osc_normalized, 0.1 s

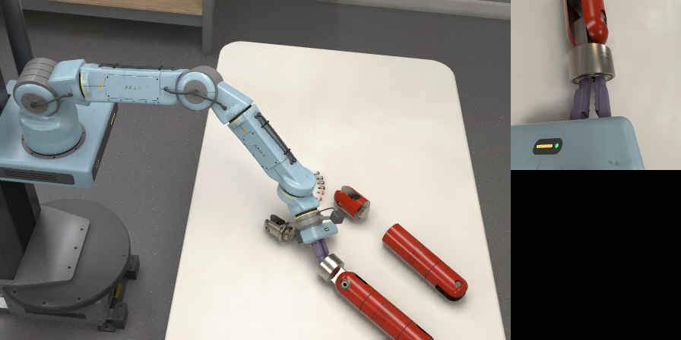R 794 -308 35, 42 -77 -48, -59 -64 50, 8. Base. Camera 626 -1206 1317, -1 67 -74, 99 8 6

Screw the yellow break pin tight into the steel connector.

[0.007, -0.010, 0.001, 0.000, 0.000, 0.000, 0.74, 0.000, 0.000, 0.000]
